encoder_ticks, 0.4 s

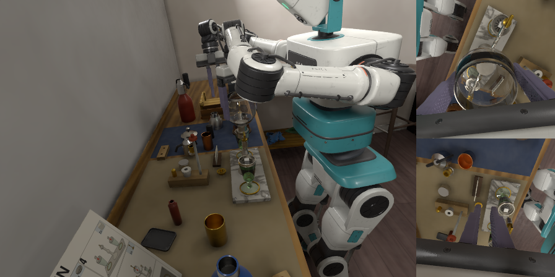R joints 105 63 -80 111 -66 96 -30, 401 -233 1107, 3 27 -96, -99 12 0, 20. L joints 104 7 -77 99 106 -103 -149, 344 -29 1096, 1 1 -100, 90 44 1, 107. Torso joints 383. Base. Camera 477 752 1430, 0 -88 -47, -98 9 -16
3240,2767,1143,3309,1296,3140,1704,20,3230,2131,1174,3177,3254,880,355,107,383,0,0,2048

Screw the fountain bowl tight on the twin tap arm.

3240,2767,1143,3309,1296,3140,1704,20,3231,2133,1174,3180,3254,883,373,121,383,0,0,2048
